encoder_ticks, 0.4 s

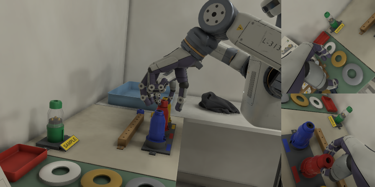R joints 114 36 -110 127 68 -53 64, 448 -26 935, 1 0 -100, 78 62 1, 34, tips 13 23 124, 25 71 125, 6 72 125, -10 42 57, -22 42 52. L joints 113 95 -86 124 94 -78 16, 416 385 1033, 0 0 -100, -97 26 0, 59, tips 15 -10 124, 24 -84 126, 6 -84 126, -10 -40 66, -21 -39 60. Torso joints 600. Camera 374 938 1171, 17 -96 -21, -98 -20 9
3350,2458,795,3496,2826,1449,2772,34,13,23,124,25,71,125,6,72,125,-10,42,57,-22,42,52,3338,3128,1066,3458,3117,1164,2228,59,15,-10,124,24,-84,126,6,-84,126,-10,-40,66,-21,-39,60,600

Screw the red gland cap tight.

3357,2270,822,3464,2849,1074,3381,18,19,57,112,21,52,120,5,54,119,-10,43,56,-21,42,51,3336,3128,1065,3459,3116,1166,2227,59,15,-10,124,24,-84,126,6,-84,126,-10,-40,66,-21,-39,60,601
